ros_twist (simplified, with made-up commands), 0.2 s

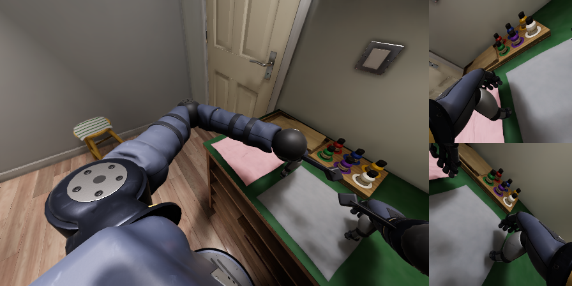R 447 -147 63, 5 -1 -100, 100 -5 5, 62, tips 15 8 125, 21 85 126, 4 85 125, -12 86 121, -28 88 109. L 503 51 62, 5 -1 -100, -99 11 -5, 62, tips 15 -8 124, 21 -85 125, 4 -85 125, -12 -85 121, -28 -87 110. Base. Camera 110 54 489, 52 47 -72, 67 -74 0

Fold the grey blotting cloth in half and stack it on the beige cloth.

right_twist: {linear: {x: -0.077, y: -0.068, z: -0.007}, angular: {x: 0.07, y: 0.17, z: -0.07}}
right_gripper: {position: 0.062}
right_thumb: {thumb_x: 0.000, thumb_y: 0.000, thumb_z: 0.000}
right_index: {index_x: 0.000, index_y: 0.000, index_z: 0.000}
right_middle: {middle_x: 0.000, middle_y: 0.000, middle_z: 0.000}
right_ring: {ring_x: 0.000, ring_y: 0.000, ring_z: 0.000}
right_little: {little_x: 0.000, little_y: 0.000, little_z: 0.000}
left_twist: {linear: {x: -0.075, y: -0.071, z: -0.010}, angular: {x: 0.07, y: 0.20, z: 0.00}}
left_gripper: {position: 0.062}
left_thumb: {thumb_x: 0.000, thumb_y: 0.000, thumb_z: 0.000}
left_index: {index_x: 0.000, index_y: 0.000, index_z: 0.000}
left_middle: {middle_x: 0.000, middle_y: 0.000, middle_z: 0.000}
left_ring: {ring_x: 0.000, ring_y: 0.000, ring_z: 0.000}
left_little: {little_x: 0.000, little_y: 0.000, little_z: 0.000}
cmd_vel: {linear: {x: 0.000, y: 0.000}, angular: {z: 0.00}}
